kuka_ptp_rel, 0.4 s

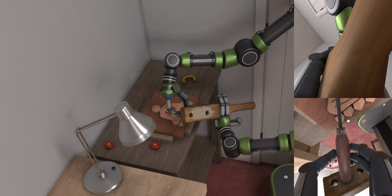R joints -11 47 52 46 -79 159, 683 36 135, -38 39 -84, -72 -69 0, 22, tips 0 -19 145, 12 20 145, -12 20 146. L joints -4 3 78 100 -73 -114, 505 -7 178, 5 -70 72, 34 -66 -67, 0, tips 0 1 142, 12 -2 144, -12 -7 142. Torso joints 607. Base. Camera 517 1301 1275, 19 -76 -63, -98 -11 -16

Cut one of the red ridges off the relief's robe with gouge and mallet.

R: PTP_REL {A1 -0.01, A2 0.09, A3 -0.04, A4 -0.04, A5 -0.02, A6 0.02}
R: GRIP(6.8)
L: PTP_REL {A1 2.00, A2 -7.89, A3 11.48, A4 3.81, A5 10.67, A6 -10.21}
SET_base({forward -0.3, left 0.4, turn_left 0.03})
